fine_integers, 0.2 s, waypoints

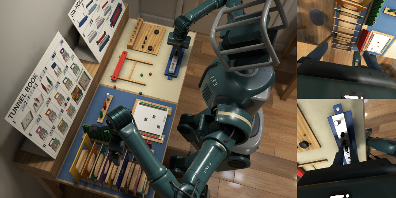R 305 -311 860, 0 1 -100, -100 1 0, 19. L 384 372 1083, -1 0 -100, 0 -100 0, 110. Base. Camera 223 770 2067, 11 -53 -84, -97 -26 4
30511,-31068,86002,-22013,22284,80,1883,38434,37208,108345,-31414,16,201,11000,0,0,0

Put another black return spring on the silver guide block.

30525,-31067,86000,-22008,22282,82,2214,38459,37201,108343,-31414,16,200,11000,-7,-9,-1
